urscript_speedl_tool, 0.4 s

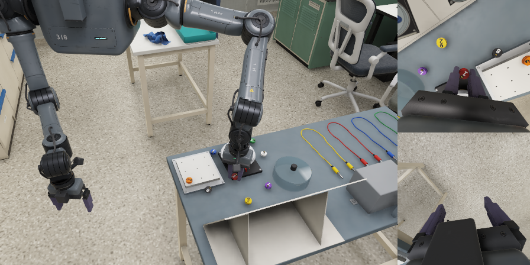R -411 860 597, 0 100 0, -100 0 6, 94. L 141 825 709, 1 100 0, -94 1 35, 24. Base. Camera 1717, 1 66 75, 100 -1 0

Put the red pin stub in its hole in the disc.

speedl(in_tool([0.000, 0.000, 0.000, 0.00, 0.00, 0.00]), a=5) # right
rq_move(0) # right
speedl(in_tool([-0.179, 0.014, -0.065, 0.00, 0.01, -1.20]), a=5) # left
rq_move(254) # left
set_base([0.000, 0.000, 0.000])
